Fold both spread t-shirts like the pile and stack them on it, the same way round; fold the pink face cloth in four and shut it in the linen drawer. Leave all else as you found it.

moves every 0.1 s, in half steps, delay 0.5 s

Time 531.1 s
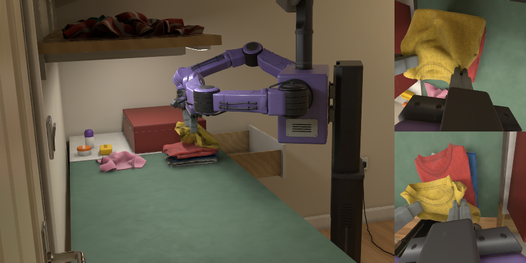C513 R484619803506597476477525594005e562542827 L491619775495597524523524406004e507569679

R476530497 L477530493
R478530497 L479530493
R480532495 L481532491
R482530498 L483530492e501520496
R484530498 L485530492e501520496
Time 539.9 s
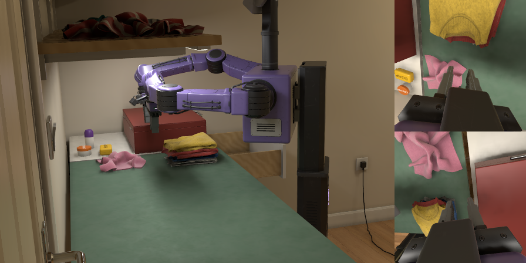C513 R439615816505599484473517595031e520549823 L451615770496598517527517405030e475566680

R484506486508458499500 L484508496499472496500
R484508486508458499500 L484510496499472496500
R484510486508456499500 L482510496499472494497e501508510
R484510488510456499500 L484514496499470494500
R484510488510454499497 L484516496499470494500
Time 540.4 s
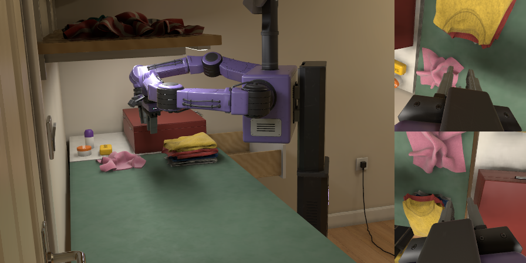C513 R437615814509599490452513587031e516552818 L448616770497599516541515410030e475565681

R485512490510454499497 L484516496499470494500
R485514490510452499500 L484518496499470494500
R485516490510452499500 L482518498499470494500
R487516490510452499500 L482520498499470494500
R487516492508452499500 L482520498499468494500
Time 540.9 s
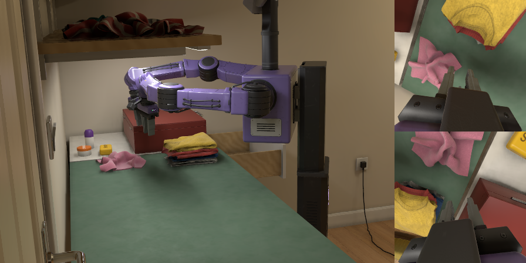C513 R433617811511599499428509569030e511555810 L445618769498599514559513420027e476565682

R487516492508452499500 L482522498497468494500
R487518492508452499500 L484522498497468494500
R489518494508452501500 L482522498499470494500
R489522492508454503500 L482526498501470494500
R489524492508454503500e506500517 L480528499501470494500e501518510
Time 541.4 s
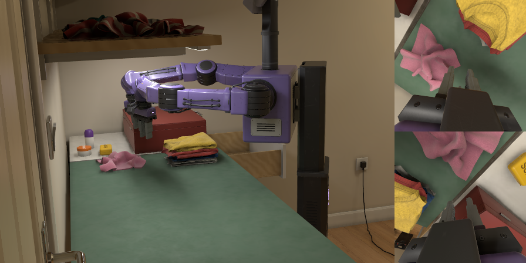C513 R430620809511599509410506543028e508559804 L442621768499599513574509434027e476566684

R489528492505454505500e505500521 L480532499501470496500e504522513
R489532494503454505500 L478536499501470496500
R489536494503454505500 L480540499501470496500
R489540494503456505500 L482544500501472496500
R491544495503458505500 L486546500503472496500
